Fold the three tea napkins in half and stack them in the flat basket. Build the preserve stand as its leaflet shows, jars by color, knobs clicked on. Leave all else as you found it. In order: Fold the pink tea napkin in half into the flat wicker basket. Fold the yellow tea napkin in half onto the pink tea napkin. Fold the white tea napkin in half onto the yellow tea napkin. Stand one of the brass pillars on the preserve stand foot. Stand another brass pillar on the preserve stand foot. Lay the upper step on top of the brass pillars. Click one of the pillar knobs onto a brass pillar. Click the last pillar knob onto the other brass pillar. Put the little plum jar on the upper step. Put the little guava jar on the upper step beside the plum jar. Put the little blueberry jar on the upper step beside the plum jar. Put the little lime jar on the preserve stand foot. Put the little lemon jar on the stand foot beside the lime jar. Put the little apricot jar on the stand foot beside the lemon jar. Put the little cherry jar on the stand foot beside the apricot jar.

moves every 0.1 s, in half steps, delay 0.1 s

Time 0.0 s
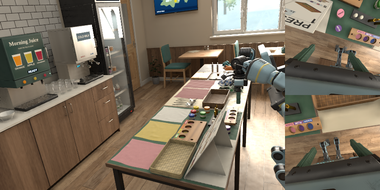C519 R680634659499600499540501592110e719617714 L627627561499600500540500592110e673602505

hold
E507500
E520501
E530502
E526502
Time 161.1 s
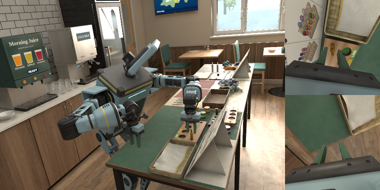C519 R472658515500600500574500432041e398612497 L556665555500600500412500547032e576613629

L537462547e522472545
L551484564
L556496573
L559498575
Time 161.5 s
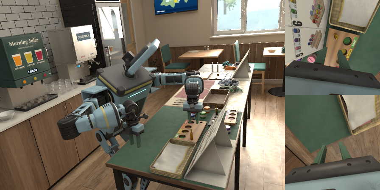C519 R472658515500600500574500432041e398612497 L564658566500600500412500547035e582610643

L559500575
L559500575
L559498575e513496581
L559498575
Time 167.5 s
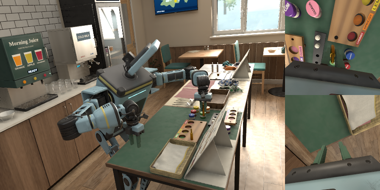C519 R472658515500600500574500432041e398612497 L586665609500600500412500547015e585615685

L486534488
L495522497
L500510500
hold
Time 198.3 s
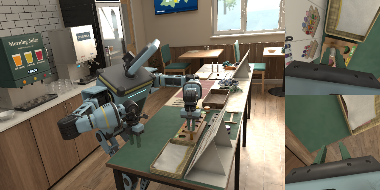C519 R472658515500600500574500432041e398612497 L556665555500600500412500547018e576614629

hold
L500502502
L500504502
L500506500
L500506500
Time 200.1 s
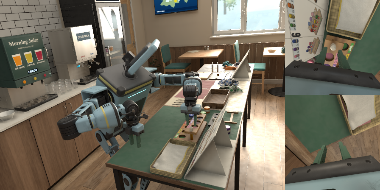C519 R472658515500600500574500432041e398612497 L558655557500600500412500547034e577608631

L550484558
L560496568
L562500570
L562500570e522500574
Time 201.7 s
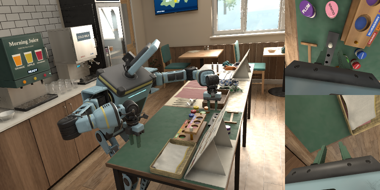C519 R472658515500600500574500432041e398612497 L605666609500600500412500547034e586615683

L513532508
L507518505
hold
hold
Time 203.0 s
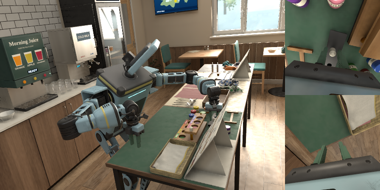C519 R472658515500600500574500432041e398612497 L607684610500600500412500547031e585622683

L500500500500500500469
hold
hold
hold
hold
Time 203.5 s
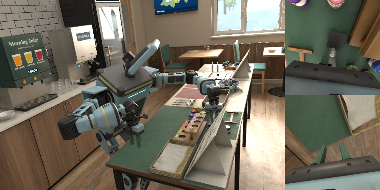C519 R472658515500600500574500432041e398612497 L607684610500600500412500547018e585622683

hold
L500478500
L500454500
L500430500e501468506
L496418501
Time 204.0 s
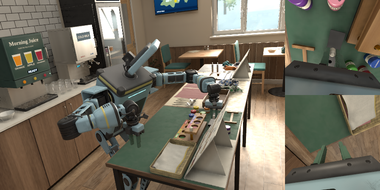C519 R472658515500600500574500432041e398612497 L607675610500600500412500547018e585618684

L482418498
L463430495
L444440491
L432450491
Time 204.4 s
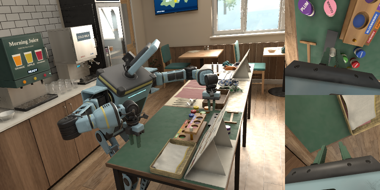C519 R472658515500600500574500432041e398612497 L599658609500600500412500547018e585612684

L432472491
L438492492
L451504495e500492498
L465508497e500494500
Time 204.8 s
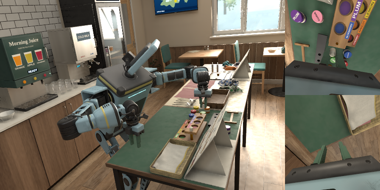C519 R472658515500600500574500432041e398612497 L586655607500600500412500547018e585611683

L481504497
hold
hold
hold
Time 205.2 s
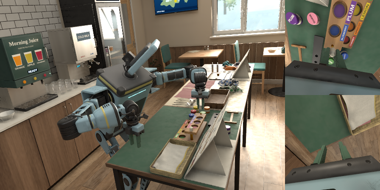C519 R472658515500600500574500432041e398612497 L584656607500600500412500547018e585611683

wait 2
L500510502
L500520502
L500522500
L500520500
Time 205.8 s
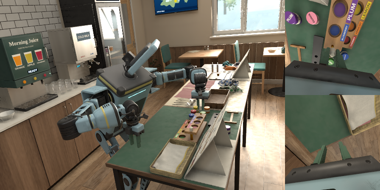C519 R472658515500600500574500432041e398612497 L584658607500600500412500547018e585612683

L500518500
L500514500
L500510500
L500510500
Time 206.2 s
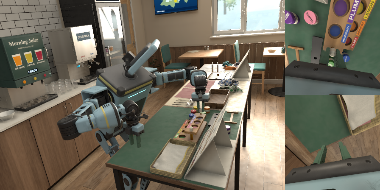C519 R472658515500600500574500432041e398612497 L584662607500600500412500547018e585613684

L500508500
L500508500
L500508500
L500508500
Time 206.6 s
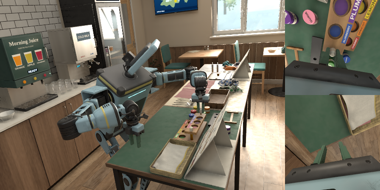C519 R472658515500600500574500432041e398612497 L584664607500600500412500547018e585614684

L500508500
L500508500
hold
hold
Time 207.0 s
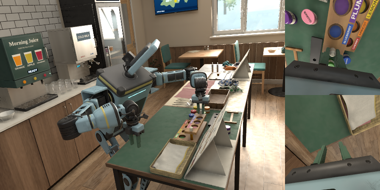C519 R472658515500600500574500432041e398612497 L584666607500600500412500547018e585615684

hold
L500504500
L500506500
L500510502
L500512502
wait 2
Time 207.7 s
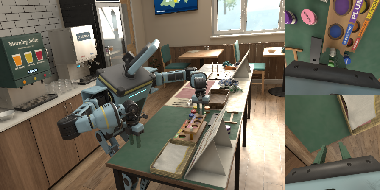C519 R472658515500600500574500432041e398612497 L584666607500600499412501547018e585615684

L500516500
L500518500
L500520502
L500522502
L500524502
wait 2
L500518502
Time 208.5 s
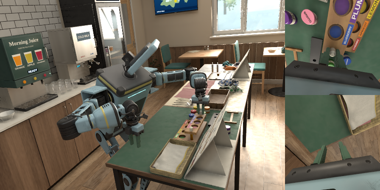C519 R472658515500600500574500432041e398612497 L584666607501600499412501547018e585615684

L500514502
L500508502
L500504502
L500498502
L500494502
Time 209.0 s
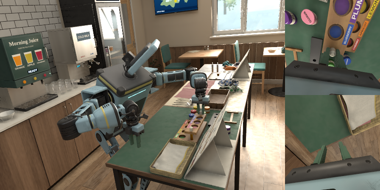C519 R472658515500600500574500432041e398612497 L584666607500600499412500547018e585615684

hold
hold
hold
L500500502
L500504502
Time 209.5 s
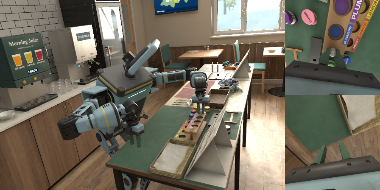C519 R472658515500600500574500432041e398612497 L584665607500600499412500547018e585615684

L500506500
L500506500
L500506502
hold
hold
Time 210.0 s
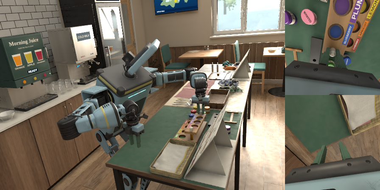C519 R472658515500600500574500432041e398612497 L584666607500600499412500547018e585615684

L500506500502500500521
hold
hold
hold
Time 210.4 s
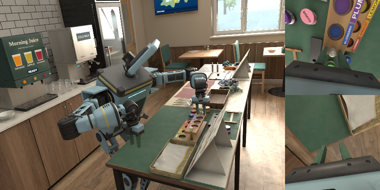C519 R472658515500600500574500432041e398612497 L584667607500600500412500547039e585615684

hold
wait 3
L500480500500500500506
L500458500500500500513
L506444487e502474486
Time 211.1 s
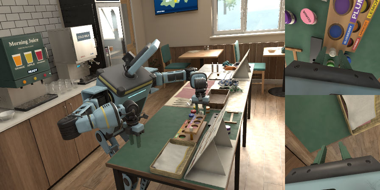C519 R472658515500600500574500432041e398612497 L584664607500600500412500547048e586614684

L514446472500500500503e504472469
L523466448e505482449
L533490429500500500503e505494431
L537500420e501496421
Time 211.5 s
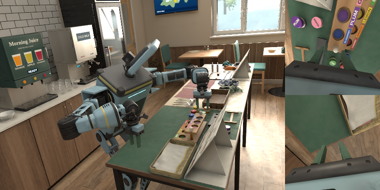C519 R472658515500600500574500432041e398612497 L588654599500600500412500547058e586610673

L537502420
L533514429
L526532442
L517548463
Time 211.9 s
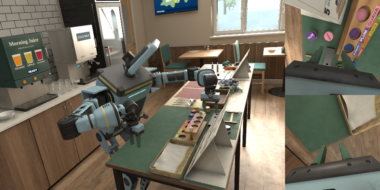C519 R472658515500600500574500432041e398612497 L595656583500600500412500547058e585611657

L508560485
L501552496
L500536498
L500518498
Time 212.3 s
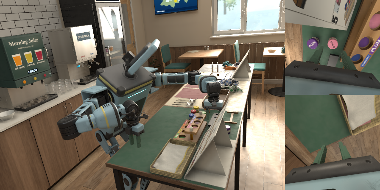C519 R472658515500600500574500432041e398612497 L597667579500600500412500547058e585616655

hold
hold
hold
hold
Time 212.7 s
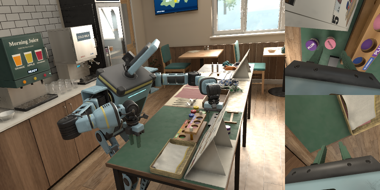C519 R472658515500600500574500432041e398612497 L597669579500600500412500547058e585617655

hold
L534502497500512500500
L566504493500522500500
L572510484500524500500e493496463
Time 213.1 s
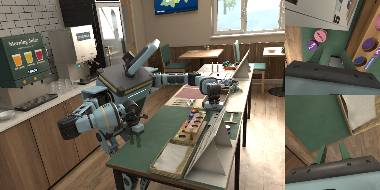C519 R472658515500600500574500432041e398612497 L602669578500600500415500552058e585617652

L563514477500526500500e489496451
L551512477500524500500
L538512481500518500500
L521510489500510498500
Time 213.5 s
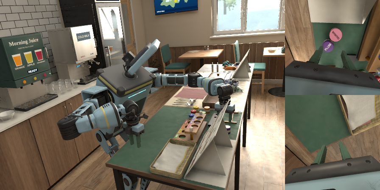C519 R472658515500600500574500432041e398612497 L615672574499600500425499566058e582617642

hold
hold
hold
L500540498500500500497
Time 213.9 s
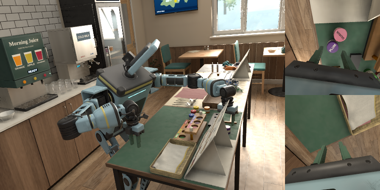C519 R472658515500600500574500432041e398612497 L616673573500600500427500568058e581617642

L500574498
L500556500
L500516500
hold
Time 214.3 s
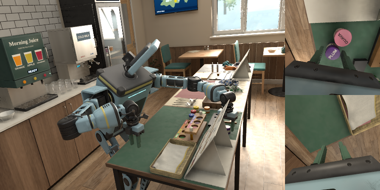C519 R472658515500600500574500432041e398612497 L617683573500600500427500568055e581622641

hold
hold
hold
L500500500500500500494
hold
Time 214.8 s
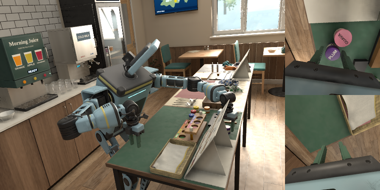C519 R472658515500600500574500432041e398612497 L616683573500600500427500568053e581622641

L500500500500500500494
L500500500500500500494
L500500500500500500494
L500500500500500500494
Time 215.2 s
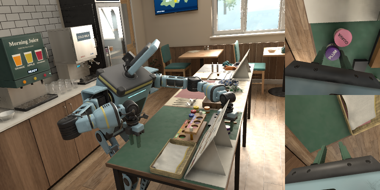C519 R472658515500600500574500432041e398612497 L616683573500600500427500568041e581622641

hold
L500500500500500500494
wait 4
L500478500
L500454500
L496434501
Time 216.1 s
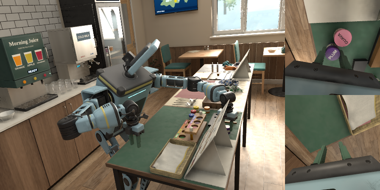C519 R472658515500600500574500432041e398612497 L616680573500600500427500568040e581620641

L486426504500498500500e508460511
L469428506500494500500
L449440511500488502500
L433450513500486502500
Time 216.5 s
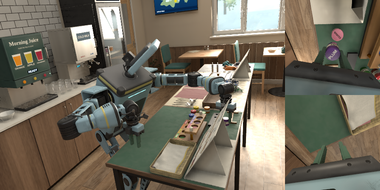C519 R472658515500600500574500432041e398612497 L611665574501600500425501566040e583613647

L425456514500486500500
L421464515500484500500
L419474515500484502500e505486524
L415486516502486502500e503486522
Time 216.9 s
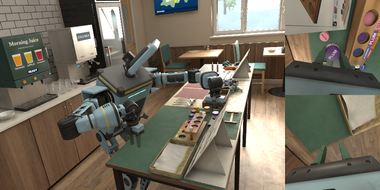C519 R472658515500600500574500432041e398612497 L595656577501600499418501557040e585610654

L415496514502488502500
L421500511500490502500
L430504508500492502500
L448502505500494500500
